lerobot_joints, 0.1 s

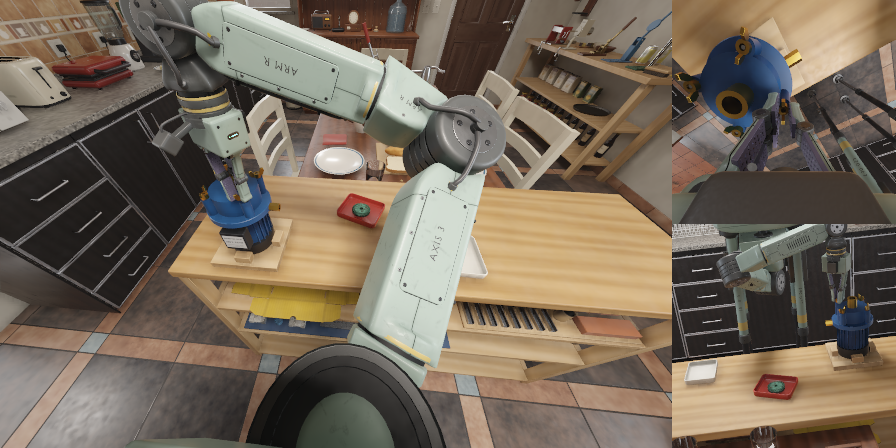R joints 27 114 -63 105 -58 107 -60, 560 220 219, 0 0 -100, -52 -86 0, 11. Torso joints 599. Base. Head 5 47. Camera 235 7 489, 68 6 -73, 9 -100 0
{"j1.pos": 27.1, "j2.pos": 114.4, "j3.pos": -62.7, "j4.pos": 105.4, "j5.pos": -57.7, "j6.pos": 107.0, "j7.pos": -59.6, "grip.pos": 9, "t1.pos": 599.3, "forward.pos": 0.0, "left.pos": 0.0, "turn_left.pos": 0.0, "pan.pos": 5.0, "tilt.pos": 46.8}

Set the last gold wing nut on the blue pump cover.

{"j1.pos": 28.6, "j2.pos": 117.3, "j3.pos": -65.0, "j4.pos": 105.7, "j5.pos": -55.9, "j6.pos": 104.1, "j7.pos": -35.4, "grip.pos": 0, "t1.pos": 601.0, "forward.pos": 0.0, "left.pos": 0.0, "turn_left.pos": 0.0, "pan.pos": 5.0, "tilt.pos": 46.8}
